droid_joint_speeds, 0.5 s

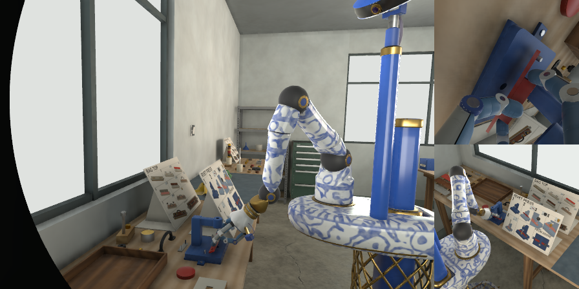R joints -52 46 -12 134 30 -35 14, 460 216 44, 66 6 -75, 75 2 66, 54, tips 0 12 127, 38 17 150, -47 20 148. Torso joints 583. Base. Camera 230 1152 485, 26 -96 -9, -96 -26 2

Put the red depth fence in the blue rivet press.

[-0.01, 0.07, 0.03, 0.01, 0.01, -0.04, 0.02, 0.73, 0.000, 0.000, 0.000, 0.000, 0.000, 0.000, 0.000, 0.000, 0.000, 0.000, 0.000, 0.000, 0.000]
